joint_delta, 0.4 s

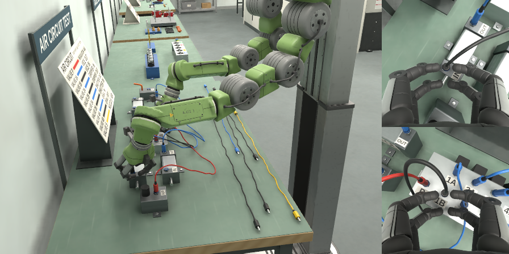R joints -20 -24 82 38 27 -81 104, 565 -1 56, 42 22 -88, 48 -88 0, 19, tips 18 -18 130, 18 16 130, -18 12 129, -18 -12 130. L joints 19 29 35 30 60 -106 42, 665 283 60, 24 -39 -89, -88 -48 -2, 20, tips 19 19 130, 18 -17 130, -18 -12 131, -18 12 131. Torso joints 758. Base. Camera 613 1318 709, -12 -89 -44, -99 15 -4

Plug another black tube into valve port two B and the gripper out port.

R503462526605546381549499t501502500i500501500m500505501r500496500 L515476589500549407564499t500498500i500499500m500495500r500505500 T501 B500500500
